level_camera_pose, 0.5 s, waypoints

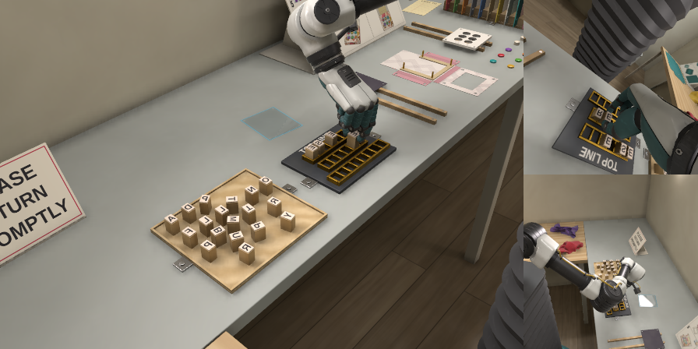R 159 558 859, 0 100 0, 72 0 -69, 7, tips 16 31 124, 16 61 126, 7 45 63, -10 43 56, -22 42 51. Base. Camera 604, -2 60 80, 100 3 0
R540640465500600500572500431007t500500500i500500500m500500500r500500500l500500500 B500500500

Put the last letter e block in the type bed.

R540641465500600500572500431000t501508498i501491497r500499500
